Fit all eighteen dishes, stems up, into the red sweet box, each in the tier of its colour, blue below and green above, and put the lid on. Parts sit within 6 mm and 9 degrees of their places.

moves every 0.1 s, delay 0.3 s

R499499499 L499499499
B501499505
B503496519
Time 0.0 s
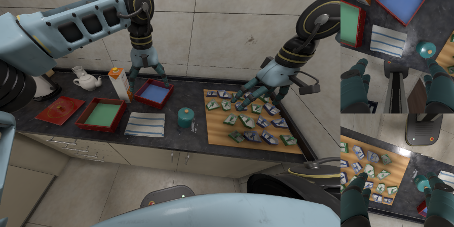C552 R570566321500600500402500479112t519434631i519566631m481566631r481434631e615517259 L478566343500600500598500521112t519566631i519434631m481434631r481566631e425523289 E488552

L499500499 B506492537
B508489554
B510487564
L499500499 B511486568
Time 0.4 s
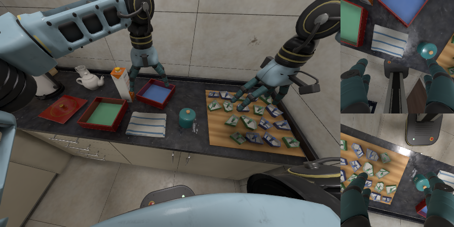C552 R570566321500600501402500479112t519434631i519566631m481566631r481434631e615517260 L478565343500600500598500521112t519566631i519434631m481434631r481566631e426523290 E488552

B511486565
B509488556
B506491541
B503495522
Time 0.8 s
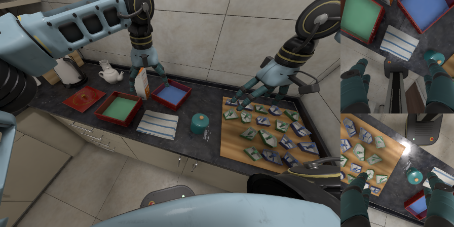C552 R570566321500600500402500479112t519434631i519566631m481566631r481434631e615516259 L478566343500600500598500521112t519566631i519434631m481434631r481566631e425523289 E488552

hold
R500499497
hold
hold
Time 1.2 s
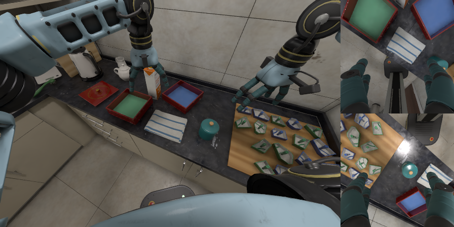C552 R570566321500600500402500479112t519434631i519566631m481566631r481434631e615516259 L478566343500600500598500521112t519566631i519434631m481434631r481566631e425523289 E488552

hold
hold
hold
R498500500500499500500t500501500i500499500m500499500r500501500
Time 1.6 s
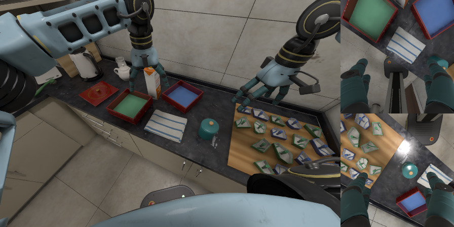C552 R570566321500600500402500479112t519434631i519566631m481566631r481434631e615517259 L478566343500600500598500521112t519566631i519434631m481434631r481566631e425523289 E488552

R494506509500495499500t500512500i500488500m500488500r500512500
R488513522501489498500
R478522538503474495500t500511499i500489499m500489499r500511499
R470529550505458492500t500511499i500490499m500490499r500510499
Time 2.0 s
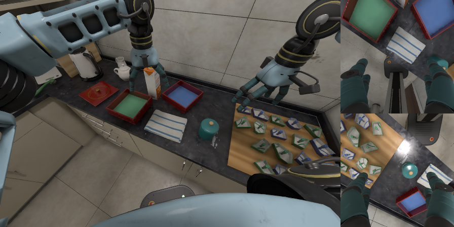C552 R569567322500600500402500478108t519438632i519563632m481563632r481437632e615516261 L478566343500600500598500521112t519566631i519434631m481434631r481566631e425523289 E488552

R464535557507446491500t500512500i500489500m500489500r500511500
R462537558509441491500t500513500i500488500m500488500r500512500
R463538557511439493500t500513500i500488500m500488500r500512500
R466538555512439495500t500512500i500488500m500488500r500512500
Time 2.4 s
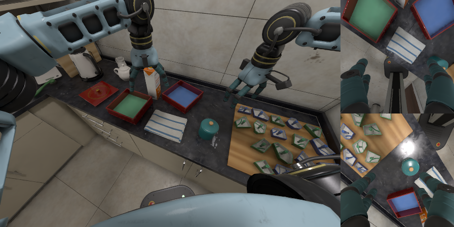C552 R562575336507600505418509443078t519454631i519548631m481548631r481452631e606510276 L478566343500600500598500521112t519566631i519434631m481434631r481566631e425523289 E488552

R469539554513439497500t500512500i500488500m500488500r500512500
R472541553514439499500t500512500i500488500m500488500r500512500
R476546549515438502500t500510500i500488500m500488500r500512500
R480552545515439504500t500505500i500489500m500489500r500511500
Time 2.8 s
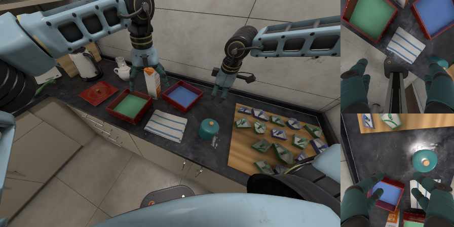C552 R551588356506598520474521406049t519470631i519534631m481534631r481466631e597511291 L478566343500600500598500521112t519566631i519434631m481434631r481566631e426523289 E488552

R485557542514440506500t500503500i500495500m500495500r500505500
R488557540513444507500i500497499m500497499r500503499e497549526
R491549535510457506500t500508498i500491497m500491497r500509497e490543525
R492538528507473505500t500502499i500496499m500496499r500504499e483529522
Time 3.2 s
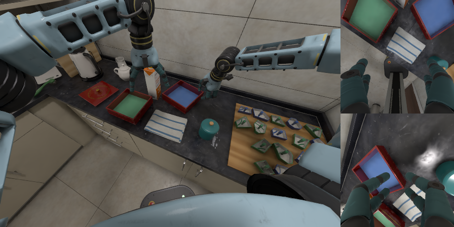C552 R542605372484594531539535415027t519479631i519522631m481522631r481478631e596522300 L478566343500600500598500521112t519566631i519434631m481434631r481566631e426523289 E488552

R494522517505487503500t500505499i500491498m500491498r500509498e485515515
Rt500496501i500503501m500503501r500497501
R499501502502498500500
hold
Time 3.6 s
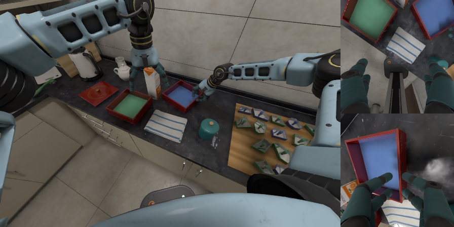C552 R539619382467590528566543439016t519483630i519516630m481516630r481484630e591533307 L478566343500600500598500521112t519566631i519434631m481434631r481566631e425523288 E488552

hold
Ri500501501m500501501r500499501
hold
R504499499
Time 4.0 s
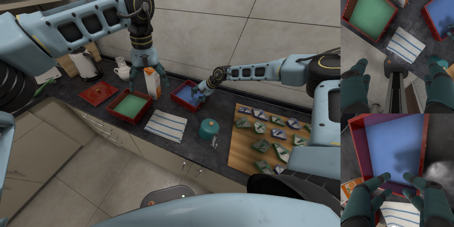C552 R539620383467590529567544441023t519480631i519519630m481519630r481480630e591534308 L478566343500600500598500521112t519566631i519434631m481434631r481566631e425523289 E488552

R512499501
R525499503
R539500505
R540509505500499501500e506505497
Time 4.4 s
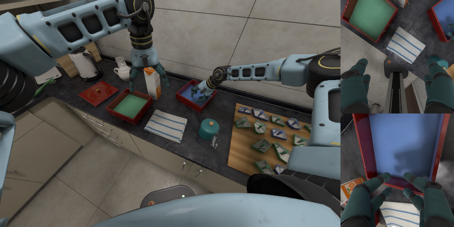C552 R540620383467590529567544441024t519480631i519520631m481520631r481480631e592534307 L478566343500600500598500521112t519566631i519434631m481434631r481566631e426523289 E488552

R530525502e488499508
R516534501500498500500e471494517
R506532500e463492520
R504527499i500507502m500507502e467496517
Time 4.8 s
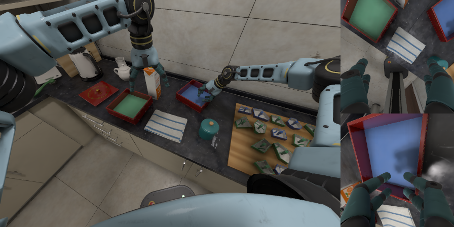C552 R552623385465589529567545441024t519480631i519520631m481520631r481480631e594535306 L478565343500600500598500521112t519566631i519434631m481434631r481566631e425523289 E488552

R503524500i500514504m500513504e479502511
Ri500519506m500519506
R502520501500500501500i500524508m500524508
R502520501i500528509m500528509
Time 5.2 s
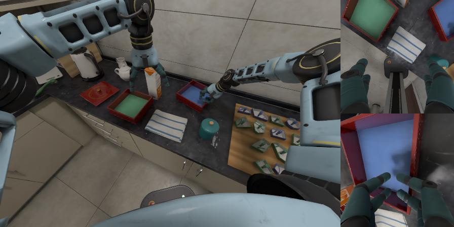C552 R555627387467590529568544442009t519480631i519505625m481505625r481480631e584531313 L479565344500600500598500521112t519566631i519434631m481434631r481566631e427523291 E488552

Ri500531509m500531509
R502519501i500534509m500534509
R503511500i500537509m500536509
R504505500500500502500i500538508m500538508
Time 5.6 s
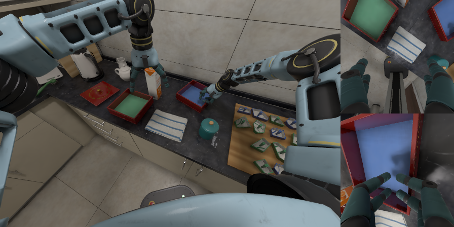C552 R555627387468590529569543442010t519480631i519506625m481506625r481480631e583530314 L479566344500600500598500521112t519566631i519434631m481434631r481566631e427524291 E488552

R505514500i500538506m500538506
R507527498i500536503m500536504e499515505
R509532498i500534501m500533502e492516508
Ri500534501m500533502e493515507
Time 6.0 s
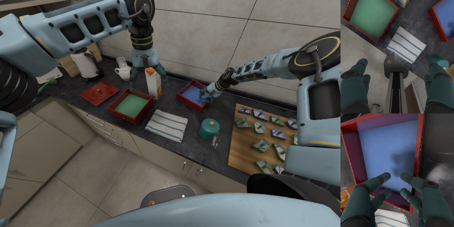C552 R554625387468590529568543441021t519480631i519517631m481517631r481480631e583529312 L479566344500600500598500521112t519566631i519434631m481434631r481566631e428523290 E488552

R503504503500500501500t500501500r500501500e501500500 B500500500
R503503504500500501500i500537502m500536503e507500497
Ri500537502m500536502
Ri500528500m500526500
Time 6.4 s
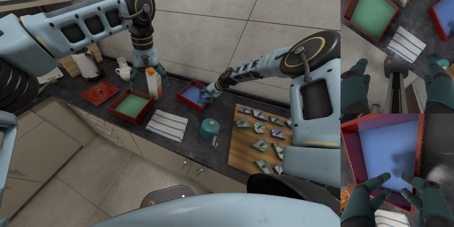C552 R555625389469591529568542440020t519480631i519516630m481516630r481480631e580529315 L479566344500600500598499521112t519566631i519434631m481434631r481566631e429524292 E488552

R505508496i500522500m500520500
Ri500516500m500514500
Ri500509500m500507500
Ri500504500m500502500
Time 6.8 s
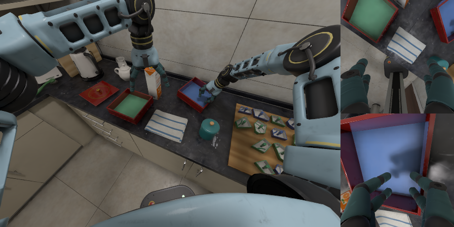C552 R554623388469591529568542440039t519481631i519536634m481537634r481481631e579527313 L479565343500600500598500521112t519566631i519434631m481434631r481566631e427523290 E488552

Ri500501500m500498500
Ri500499500m500497500
Ri500500499m500498499
Ri500503500m500501499
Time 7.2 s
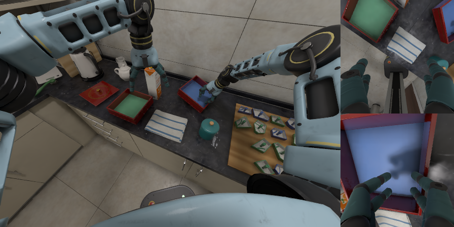C552 R554624388469591529568542440035t519481631i519532633m481532634r481481631e579527313 L479566343500600500598500521112t519566631i519434631m481434631r481566631e427523290 E488552

Ri500505500m500502500
R503502497i500505501m500503500
R503490498m500503501e509498496
R507478495e517492490
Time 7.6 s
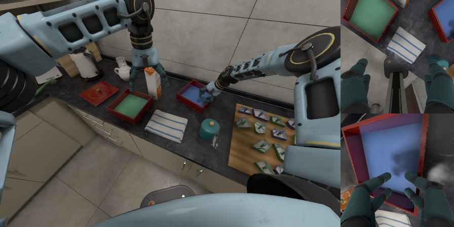C552 R553625388468590529568543440024t519481631i519521631m481522631r481481631e580527312 L479566343500600500598500521112t519566631i519434631m481434631r481566631e426523289 E488552

R517466487e531486479
R529463478501499501500i500498500m500497500
R541470470i500494499m500496499
R548479466500499501500m500496499
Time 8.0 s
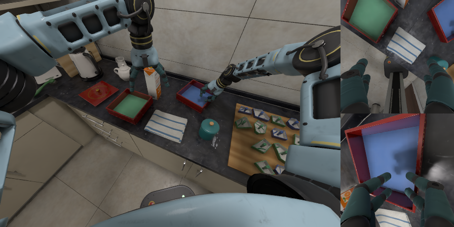C552 R555619386468590529568543441029t519481631i519526632m481524632r481481631e584524308 L478566343500600500598500521112t519566631i519434631m481434631r481566631e425523288 E488552

R552486463500499501500i500496499
R550489465500499501500
R542491469500499501500m500499500
R531493476i500499500
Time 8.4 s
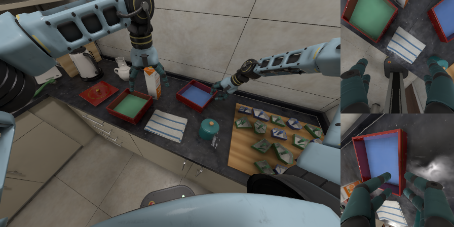C552 R570611376466589530568545442024t519481631i519521631m481520631r481481631e598519296 L478565343500600500598500521112t519566631i519434631m481434631r481566631e425523289 E488552

R518496485
hold
hold
R500499498
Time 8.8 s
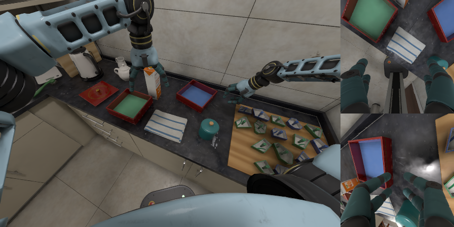C552 R582608368465589530567546442023t519481631i519520631m481520631r481481631e606519286 L478565343500600500598500521112t519566631i519434631m481434631r481566631e425523289 E488552

hold
hold
hold
hold
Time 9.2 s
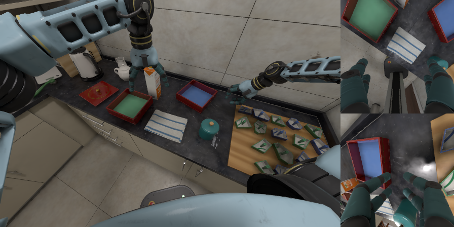C552 R583608367465589530568546442023t519481631i519520631m481519631r481481631e607519285 L478566343500600500598500521112t519566631i519434631m481434631r481566631e425523289 E488552

hold
R498498498
hold
hold
R499499498
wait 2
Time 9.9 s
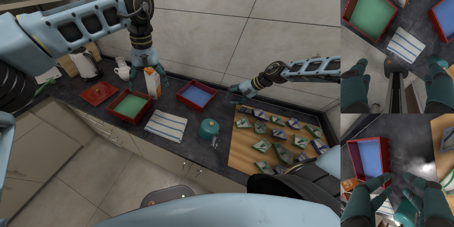C552 R583608367465589530568546442023t519481631i519520631m481519631r481481631e606519285 L478565343500600500598500521112t519566631i519434631m481434631r481566631e425523289 E488552

R500499498
R503498498
R509495497500501501500e508507494
R518492496501501502500e517515486
R525491494502502503500e525525478
R530493492502502503500e529537473
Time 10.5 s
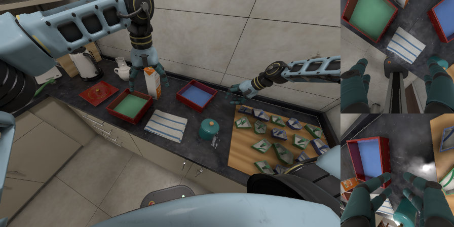C552 R584608367465589530568546442023t519481631i519519631m481519631r481481631e607519285 L478566343500600500598500521112t519566631i519434631m481434631r481566631e425523289 E488552

R530499491501503504500e529549472
R525508493500503504500e525563476
R514517497e518573483
R499524503498501502500e506582496
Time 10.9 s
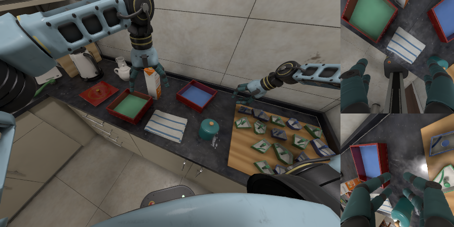C552 R593606365462587532564549441023t519481631i519519631m481519631r481481631e616530276 L478566343500600500598500521112t519566631i519434631m481434631r481566631e425523289 E488552

R482525512498500501500e494582509
R465523521497499500500e480580524
R451516529498498498500e469571536
R442506535498498496500e460556544
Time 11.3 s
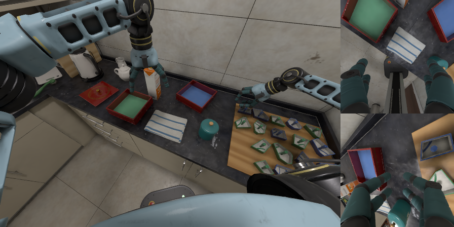C552 R595613366460586531561551440023t519481631i519519631m481519631r481481631e620555273 L478566343500600500598500521112t519566631i519434631m481434631r481566631e425523289 E488552

R438495535500498495500e456542546
R442487532501498494500e456529543
R450483526502498494500e462517536
R463484518501499495500e470509527
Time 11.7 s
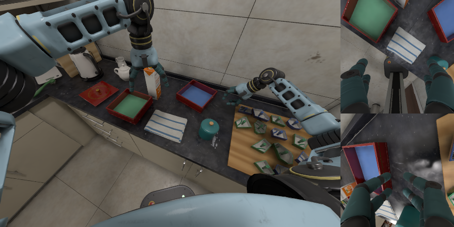C552 R578616376461588528564547440023t519481631i519519631m481519631r481481631e609575285 L478566343500600500598500521112t519566631i519434631m481434631r481566631e425523289 E488552

R477488510
R489494504501500499500
hold
hold
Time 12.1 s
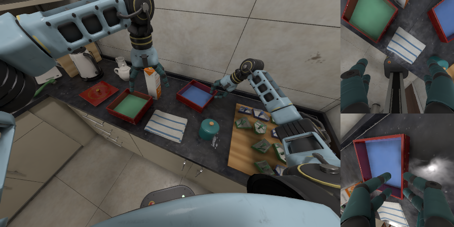C552 R565611384466590528568544441023t519481631i519519631m481519631r481481631e598579295 L478566343500600500598500521112t519566631i519434631m481434631r481566631e425523289 E488552

hold
hold
R500509500t500499500i500501500m500501500r500499500
R501521501
R501539501
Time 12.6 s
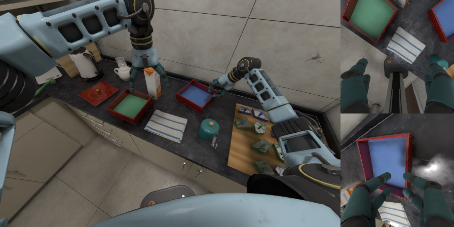C552 R564611385466590529568545442023t519481631i519519631m481519631r481481631e598579295 L478566343500600500598500521112t519566631i519434631m481434631r481566631e425523289 E488552

R500550500
R500548499
R500538498
R500522498501500499500
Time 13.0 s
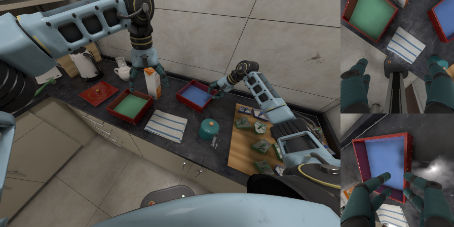C552 R564619385466590529568545442024t519480631i519520631m481520631r481480631e597582294 L478566343500600500598500521112t519566631i519434631m481434631r481566631e425523289 E488552

hold
R499502499
hold
hold
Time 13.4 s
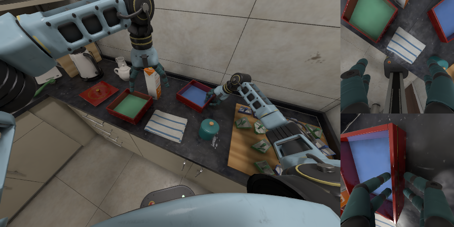C552 R564632385466590529568544442024t519480631i519520631m481520631r481480631e595585293 L478566343500600500598500521112t519566631i519434631m481434631r481566631e425523289 E488552

hold
Rt500504500i500494500m500495500r500506500
hold
Rt500504500m500495500r500506500
Rt500504500i500494500m500495500r500506500
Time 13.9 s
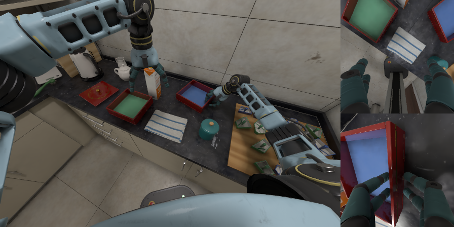C552 R564632385466590529568544442022t519481631i519519631m481519631r481481631e595585293 L478566343500600500598500521112t519566631i519434631m481434631r481566631e425523289 E488552

Rt500504500i500494500m500495500r500506500
Rt500504500i500494500m500495500r500506500
Rt500504501i500497500m500495500r500501500
Rt500504500i500500499m500499500r500500499
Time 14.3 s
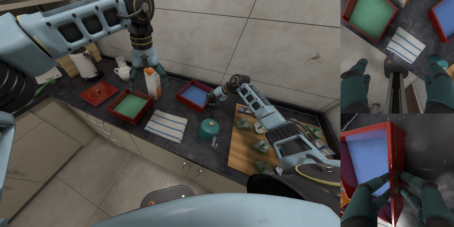C552 R564632385466590529568544442010t519486631i519512631m481513631r481488632e595585293 L478566343500600500598500521112t519566631i519434631m481434631r481566631e425523289 E488552

Rt500505497i500489495m500491496r500511495
Rt500515492i500474486m500475487r500528485
Rt500524485i500462474m500464474r500539473
Rt500525484i500461471m500462471r500541469
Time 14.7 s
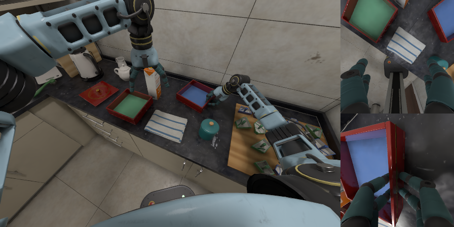C552 R564632385467590529568544442006t519489631i519511631m481511631r481489631e595585293 L478566343500600500598500521112t519566631i519434631m481434631r481566631e425523289 E488552

Rt500525484
Rm500464473
hold
hold
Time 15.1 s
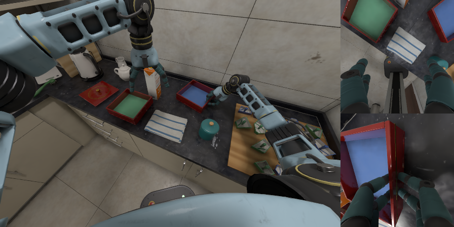C552 R564632385467590529568544442002t519490630i519508630m481508630r481491631e595585293 L478566343500600500598500521112t519566631i519434631m481434631r481566631e425523289 E488552

hold
R500493498503500503500
R500487498505500505500
R503482494
R507480488503499503500
R517484478502495502500
R528490469501491502500
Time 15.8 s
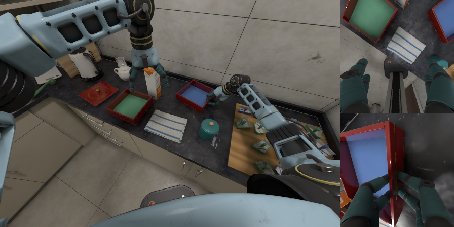C552 R564631385465589530567546442002t519490630i519508630m481508630r481490631e597585291 L478566343500600500598500521112t519566631i519434631m481434631r481566631e425523288 E488552

R536495463501487502500e526493471
R540497461501485502500i500463473r500540468e525491471
R539498462502483502500e523489472
R536499465501484502500
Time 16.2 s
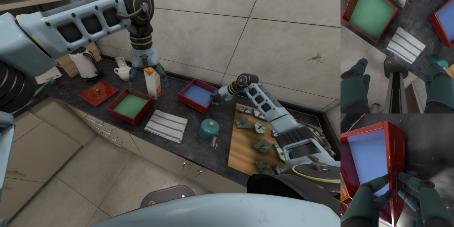C552 R570627378463588529570547447002t519490630i519508630m481508630r481490631e605582285 L478566343500600500598500521112t519566631i519434631m481434631r481566631e425523288 E488552

R529500471501488502500
R521501478501492502500
R512501486
hold
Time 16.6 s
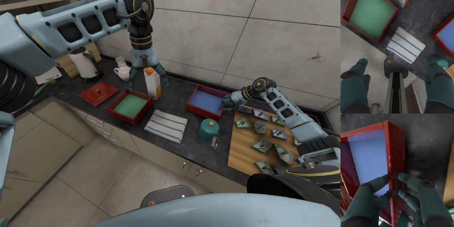C552 R583627366458588522578548460002t519490630i519508630m481508630r481490631e612578276 L478566343500600500598500521112t519566631i519434631m481434631r481566631e425523288 E488552

hold
hold
hold
R499501498500501503500
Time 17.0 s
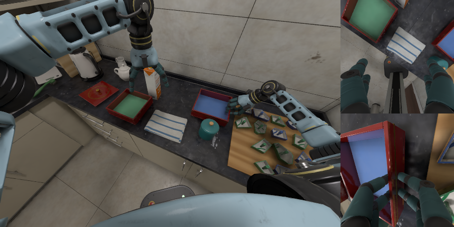C552 R587628362456588520580548464002t519490630i519508630m481508630r481490631e613576274 L478566343500600500598500521112t519566631i519434631m481434631r481566631e425523289 E488552

R498504498499501503500
R498507498
R499506499
R499505499
R499504499
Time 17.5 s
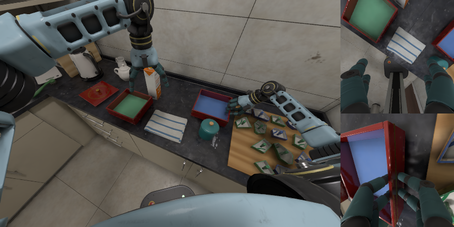C552 R587629362456588519579548463002t519490630i519508630m481508630r481490631e613577274 L478566343500600500598500521112t519566631i519434631m481434631r481566631e425523289 E488552

hold
hold
hold
E498500
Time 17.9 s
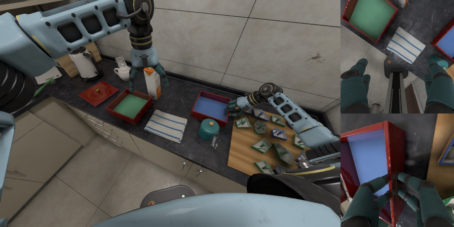C552 R586632362456588519579548463002t519490630i519508630m481508630r481490631e612578274 L478566343500600500598500521112t519566631i519434631m481434631r481566631e425523288 E488552

E481500
Ri500464474 E452499
E421499
E403499
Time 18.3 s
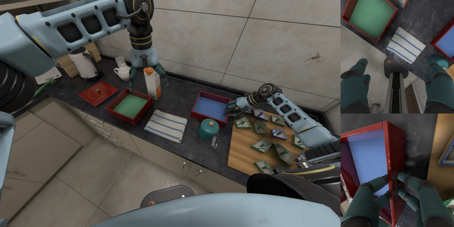C552 R585632363456588519580548464002t519490630i519508630m481508630r481490631e612578276 L477566343500600500598500522112t519566631i519434631m481434631r481566631e424523288 E487552

E406499
E431499
R500498498500501503500
hold
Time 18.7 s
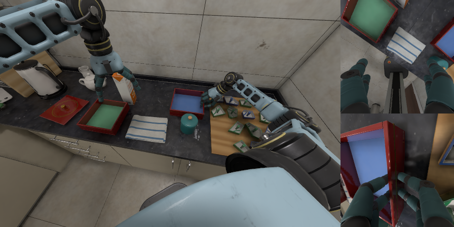C552 R537632385452588503587548493002t519490630i519508630m481508630r481490631e591578312 L442566329500600500585500553112t519566631i519434631m481434631r481566631e411523260 E468552

hold
hold
hold
hold
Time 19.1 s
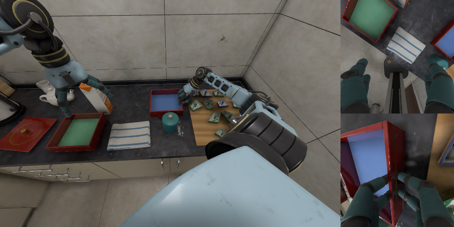C552 R516632388451587496587549504002t519489630i519508630m481508630r481490631e580579323 L430566320500600500577500564112t519566631i519434631m481434631r481566631e408523247 E460552

R500499499500500500500t500524486i500467478m500467477r500538472
Rt500511495i500484492m500484492r500520490
Rt500499500i500501500m500501500r500499500
Rt500498500i500503500m500503500r500498500
Rt500496500i500504500m500504500r500496500
Ri500504500m500504500r500497499
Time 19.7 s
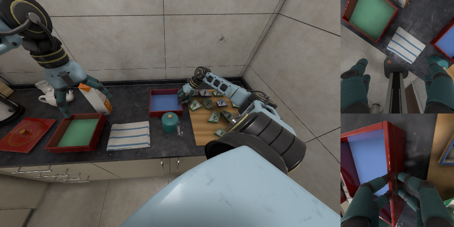C552 R516632389453588496588548504004t519488631i519509630m481509630r481489632e580578324 L430566320500600500576500564112t519566631i519434631m481434631r481566631e408523248 E460552

hold
R500499498i500503500m500503500r500497499
Ri500503500m500503500
Rt500499500
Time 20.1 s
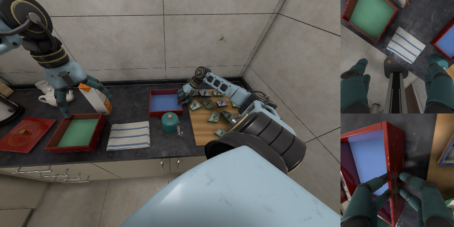C552 R516632389451587496587549504014t519484631i519514630m481515630r481484631e580579324 L429566320500600500576500564112t519566631i519434631m481434631r481566631e408523248 E460552

Ri500502500r500499500
R500489498 L496501490500499500500
R501476498 L491504477500498500500
R506458498500500499500 L483507459500495500500
R514445497500501499500 L475510442500491500500
R533451497501503497500e522471494 L471512432500487500500
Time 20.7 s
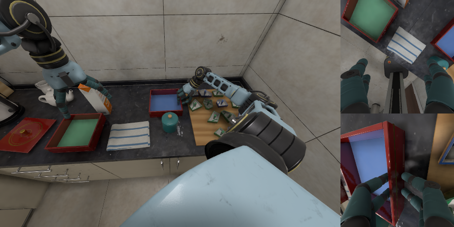C552 R516630388451587496587549504017t519483631i519516630m481516630r481483631e580577323 L428566318500600500576500565112t519566631i519434631m481434631r481566631e406523245 E460552

R552468495501506494500e526481483 L469514427500485500500
R568487494501509491500e524500474 L470514426499485500500
R576497494501511490500 L470514427499485499500
R579501494501512489500 L469514427499484499500
